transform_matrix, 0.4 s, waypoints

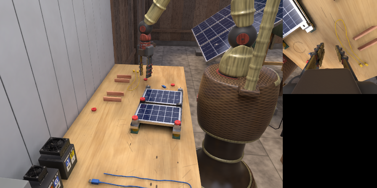R 539 1 94, 0 1 -100, 95 -31 -1, 43. Base. Camera 136 1117 584, 32 -82 -47, -93 -36 -1
matrix: 0.306 0.952 -0.002 0.539 0.952 -0.306 0.012 0.001 0.011 -0.006 -1.000 0.094; gripper: 0.043
base: 0.000 0.000 0.000

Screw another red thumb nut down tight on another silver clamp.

matrix: -0.188 0.982 0.000 0.565 0.982 0.188 0.002 -0.079 0.002 0.000 -1.000 0.069
